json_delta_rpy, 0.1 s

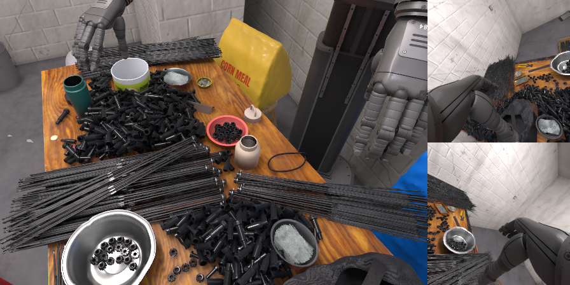R 482 -468 353, 35 6 -94, 94 -2 35, 81, tips 13 -10 103, 18 89 104, 3 90 105, -11 90 102, -24 88 86. L 560 -13 439, 0 0 -100, -100 0 0, 81, tips 13 10 103, 18 -89 104, 3 -90 105, -11 -90 102, -24 -88 86. Camera 872 -88 703, -60 -24 -76, -38 92 1

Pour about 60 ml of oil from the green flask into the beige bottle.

{"right": {"position": {"x": 17.3, "y": -11.9, "z": -3.5}, "rotation": {"roll": 1.6, "pitch": -5.2, "yaw": -3.0}}}
